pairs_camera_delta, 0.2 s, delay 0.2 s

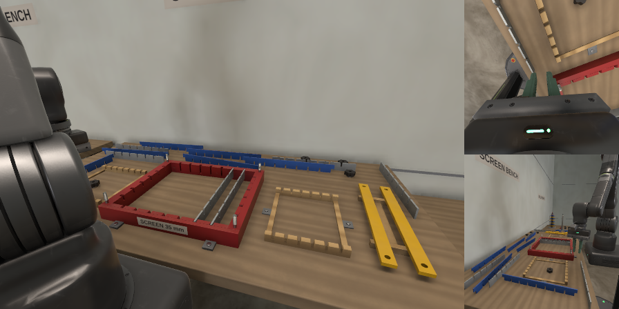R -388 70 532, 3 93 36, 59 -31 75, 20. Base. Camera 345, -2 -93 -36

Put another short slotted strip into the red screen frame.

position x=-86 y=+29 z=+5 rotation rx=-0.6 ry=-17.1 rz=-6.4 | base forward=+0 left=+0 turn_left=+0.0
